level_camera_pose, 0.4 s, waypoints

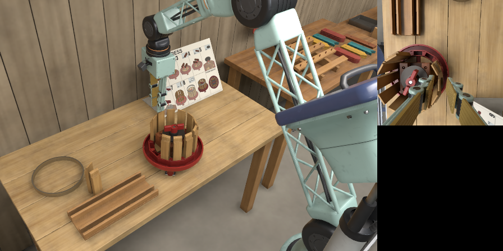R -77 848 1137, -1 100 1, -55 -1 83, 32. Base. Camera 1096, 4 64 76, 100 -6 0
R481712534499600501445499583032 B500500500

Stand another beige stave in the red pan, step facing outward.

R468712520500600500497500600016
